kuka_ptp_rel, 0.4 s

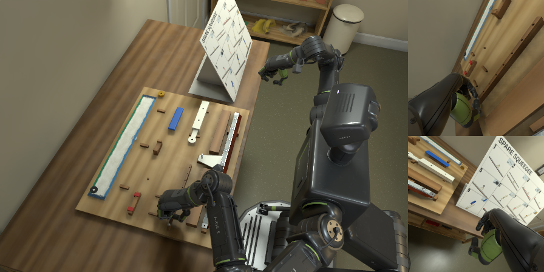R joints 144 94 -85 140 -78 110 -124, 256 -346 89, 0 1 -100, 98 -20 0, 7, tips 17 31 106, 18 63 108, 6 43 74, -10 40 66, -22 39 60. L joints 118 58 -97 124 68 -91 50, 455 267 36, 6 38 -92, -99 11 -3, 0, tips 17 -35 107, 19 -54 108, 6 -43 74, -10 -40 66, -21 -39 59. Torso joints 199. Base. Camera 289 621 945, 13 -59 -79, -96 -27 4

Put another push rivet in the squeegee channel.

R: PTP_REL {A1 0.06, A2 -0.15, A3 0.07, A4 -0.15, A5 0.10, A6 0.10, A7 0.02}
R: GRIP(7.9)
L: PTP_REL {A1 2.64, A2 -0.43, A3 -1.42, A4 -0.61, A5 1.66, A6 0.25, A7 -0.30}
L: GRIP(0.5)
L: SET_thumb({thumb_x -0.1, thumb_y -4.9, thumb_z -2.1})
L: SET_index({index_x 0.0, index_y -0.2, index_z -1.3})
L: SET_middle({middle_x 0.2, middle_y 0.1, middle_z -4.5})
L: SET_ring({ring_x 0.0, ring_y 0.1, ring_z -2.6})
L: SET_little({little_x -0.2, little_y 0.0, little_z -3.0})
SET_torso({t1 -0.9})
